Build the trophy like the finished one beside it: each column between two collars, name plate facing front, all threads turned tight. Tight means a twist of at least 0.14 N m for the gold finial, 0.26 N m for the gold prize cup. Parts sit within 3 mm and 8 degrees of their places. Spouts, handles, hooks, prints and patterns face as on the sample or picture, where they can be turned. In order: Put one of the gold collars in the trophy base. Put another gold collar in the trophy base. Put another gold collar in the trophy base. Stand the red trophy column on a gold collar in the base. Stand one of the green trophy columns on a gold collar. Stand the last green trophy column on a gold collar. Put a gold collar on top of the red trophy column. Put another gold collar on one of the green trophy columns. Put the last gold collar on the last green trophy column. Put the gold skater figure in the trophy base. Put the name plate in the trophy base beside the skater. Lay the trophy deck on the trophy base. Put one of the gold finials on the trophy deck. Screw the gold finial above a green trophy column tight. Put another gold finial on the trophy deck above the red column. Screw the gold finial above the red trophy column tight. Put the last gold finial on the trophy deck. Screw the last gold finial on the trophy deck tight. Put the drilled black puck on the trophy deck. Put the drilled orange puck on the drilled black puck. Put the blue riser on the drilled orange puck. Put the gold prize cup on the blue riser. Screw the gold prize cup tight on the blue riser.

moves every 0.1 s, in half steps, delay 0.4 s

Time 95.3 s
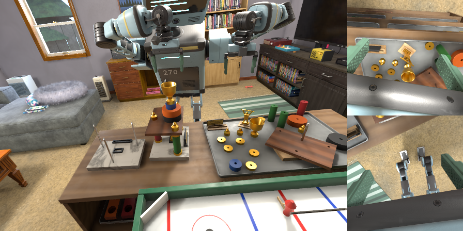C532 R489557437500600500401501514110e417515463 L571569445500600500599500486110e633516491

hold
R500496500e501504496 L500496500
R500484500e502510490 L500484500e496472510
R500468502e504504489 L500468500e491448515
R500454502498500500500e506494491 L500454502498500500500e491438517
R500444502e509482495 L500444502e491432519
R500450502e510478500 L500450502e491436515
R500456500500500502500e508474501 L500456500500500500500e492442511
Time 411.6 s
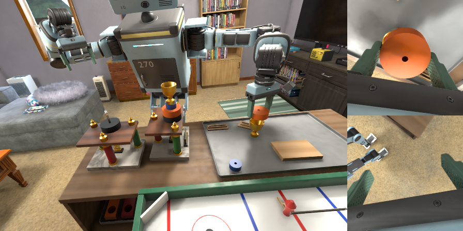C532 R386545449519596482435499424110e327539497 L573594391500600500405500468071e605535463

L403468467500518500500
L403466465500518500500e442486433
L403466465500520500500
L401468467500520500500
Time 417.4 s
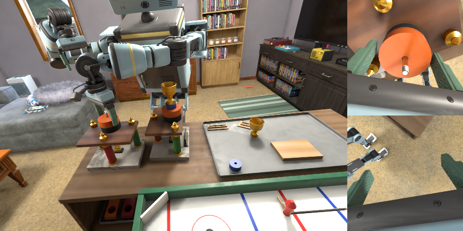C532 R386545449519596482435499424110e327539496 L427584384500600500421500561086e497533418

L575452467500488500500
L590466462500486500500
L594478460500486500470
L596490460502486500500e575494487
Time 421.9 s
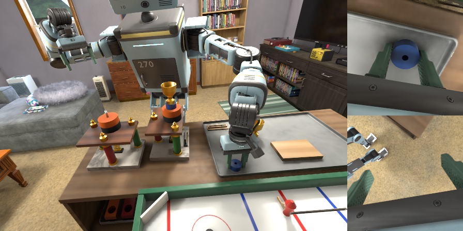C532 R386545449519596482435499424110e327539497 L544625354500600499400500496040e569550424

L492460501
L478436500500504500500
L462428503502508498500
L440426501500510500500
L424432501500514500500e477468484
L417436503500514500500e468468479
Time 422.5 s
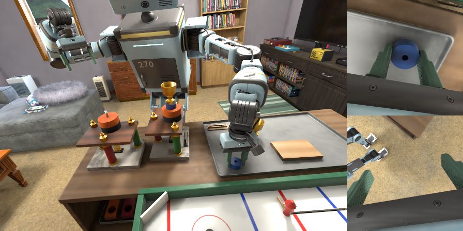C532 R386545449519596482435499424110e327539497 L544621354500600499400500496040e570548424

L415438504500514500500e464472479
L411442508500516500500e458476478
L411446510502516500500e454478480
L411444510502516500500
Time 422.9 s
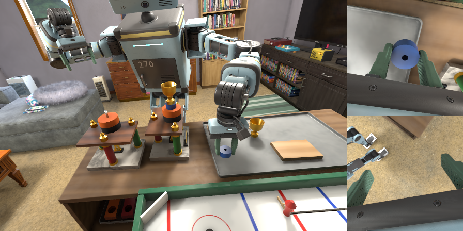C532 R386545449519596482435499424110e327539497 L532606354500600499400500504040e567542422

L410450514500516500500
L408452516500516500500
L408454520500516500500
L406458522500516500500e439476486
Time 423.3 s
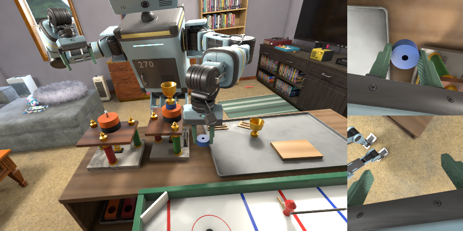C532 R386545449519596482435499424110e327539497 L513593355500600500401500515040e559537418

L406462524500516500500e439476490
L407464526500516500500e436480492
L405468530500516502500e434482494
L405472534500516502500
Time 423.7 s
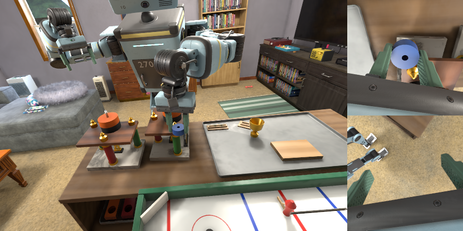C532 R386545449519596482435499424110e327539497 L493582359500600500404500527040e547533414

L405474534500516500500
L404478538500516500500
L404482540500516500500
L406486542500516500500
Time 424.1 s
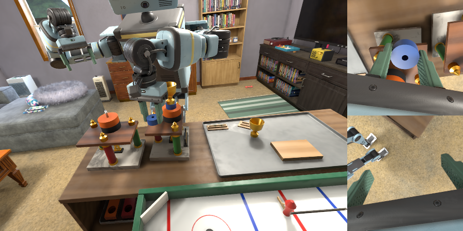C532 R386545449519596482435499424110e327539496 L473575364500600500408500539040e533528412

L408490542500516500500e422486517
L414492540500514500500
L422494539500512500500
L439498533500510500500
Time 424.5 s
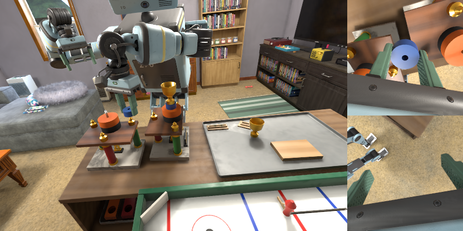C532 R386545449519596482435499424110e327539496 L452570372500600500413500549040e517526413

L456498524500508502500
L477500512
hold
hold
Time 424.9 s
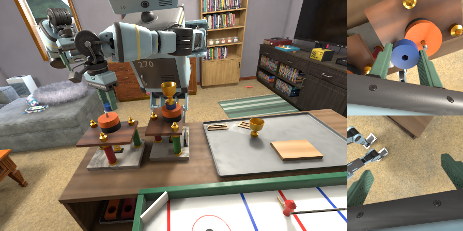C532 R386545449519596482435499424110e327539497 L433568381500600500419500558040e501524417

hold
L500510500
L498522500
L500526500
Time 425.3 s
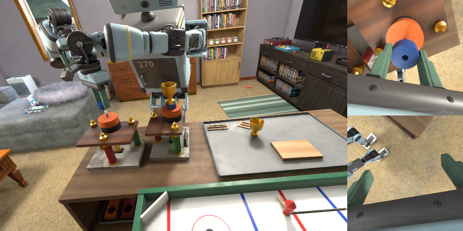C532 R386545449519596482435499424110e327539497 L427568384499600500421500561040e496524419

L500522500
L500518500
L500518500
L500518500
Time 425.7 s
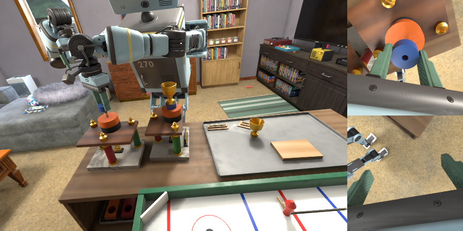C532 R386545449519596482435499424110e327539497 L427571384499600500421499561040e496525419

L500520498
L500520498
L500518500
L500510500
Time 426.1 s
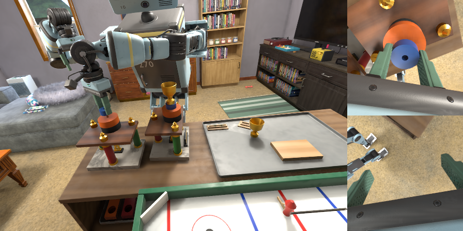C532 R386545449519596482435499424110e327539497 L427575384499600500421500561040e496528418

hold
hold
L500502500500500500512
hold
